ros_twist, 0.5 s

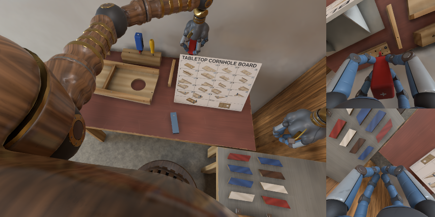R 489 -373 208, -1 0 -100, 97 24 -1, 12, tips 0 -16 179, 16 0 179, 0 16 179, -16 0 179. L 839 164 203, 3 2 -100, -58 81 -1, 48, tips 0 32 178, 28 -4 176, -7 -35 178, -39 4 178. Base. Camera 96 24 877, 41 18 -90, 41 -91 0

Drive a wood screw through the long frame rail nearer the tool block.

right_twist: {linear: {x: 0.000, y: 0.000, z: 0.000}, angular: {x: 0.00, y: 0.00, z: 0.00}}
right_gripper: {position: 0.012}
right_thumb: {thumb_x: 0.000, thumb_y: 0.000, thumb_z: 0.000}
right_index: {index_x: 0.000, index_y: 0.000, index_z: 0.000}
right_middle: {middle_x: 0.000, middle_y: 0.000, middle_z: 0.000}
right_ring: {ring_x: 0.000, ring_y: 0.000, ring_z: 0.000}
left_twist: {linear: {x: 0.000, y: -0.001, z: -0.012}, angular: {x: 0.00, y: 0.00, z: 0.00}}
left_gripper: {position: 0.033}
left_thumb: {thumb_x: 0.000, thumb_y: 0.002, thumb_z: 0.002}
left_index: {index_x: 0.000, index_y: 0.000, index_z: 0.000}
left_middle: {middle_x: 0.002, middle_y: 0.000, middle_z: 0.002}
left_ring: {ring_x: 0.000, ring_y: 0.000, ring_z: 0.000}
cmd_vel: {linear: {x: 0.000, y: 0.000}, angular: {z: 0.000}}
